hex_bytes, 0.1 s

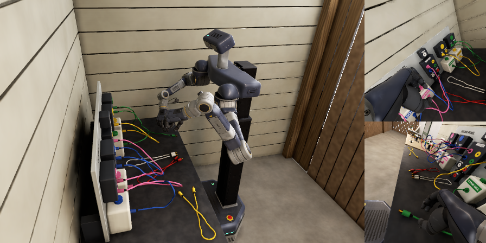R -84 955 1522, 22 97 -13, -24 -7 -97, 24, tips 15 27 124, 24 66 126, 6 66 125, -10 40 66, -21 39 60. L -37 627 1011, -17 96 21, 96 22 -20, 12, tips 15 -28 124, 16 -66 125, 6 -44 75, -10 -40 66, -21 -39 59. Base. Camera 1014, 1 51 86, 100 -2 0

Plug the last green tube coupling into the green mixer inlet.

84F7FC8678127D27CFC30800800800800800800800800800800800800800800800800800800800800800DF1800800800800800800800800800800800800800800800800800800
